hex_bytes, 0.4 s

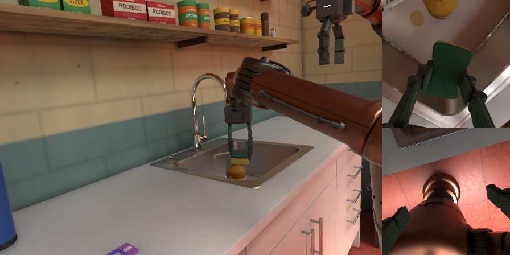R 409 -8 802, 0 100 0, 66 0 75, 138. L 163 291 985, 0 100 0, 94 0 -33, 48. Camera 1252, -1 18 98, 100 8 0

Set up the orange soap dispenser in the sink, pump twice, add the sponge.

80080080080080080000081B805CA2800800800AAC
